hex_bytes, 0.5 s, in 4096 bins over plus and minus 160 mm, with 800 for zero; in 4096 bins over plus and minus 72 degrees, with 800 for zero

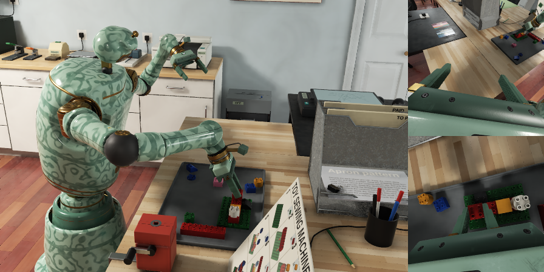R 121 664 1119, 46 88 -8, -17 0 -99, 30. L -29 457 1784, 61 56 -57, -73 11 -67, 110. Base. Camera 720, 1 39 92, 100 -2 0

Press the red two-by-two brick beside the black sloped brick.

7C5801868800800800FFF800800800800800800000800800800
